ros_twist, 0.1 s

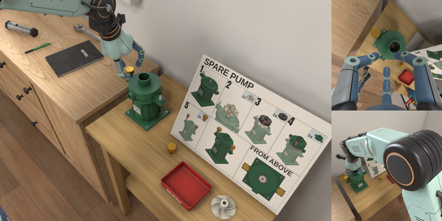R 551 151 1022, 27 5 -96, 34 -94 4, 40, tips 0 -28 146, 24 14 146, -24 14 146. Camera 274 -510 1625, 34 56 -75, 84 -54 -2

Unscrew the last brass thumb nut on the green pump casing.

twist: {linear: {x: 0.054, y: 0.128, z: -0.033}, angular: {x: 0.19, y: 0.63, z: -1.74}}
gripper: {position: 0.040}
thumb: {thumb_x: 0.000, thumb_y: 0.000, thumb_z: 0.000}
index: {index_x: 0.000, index_y: 0.000, index_z: 0.000}
middle: {middle_x: 0.000, middle_y: 0.000, middle_z: 0.000}
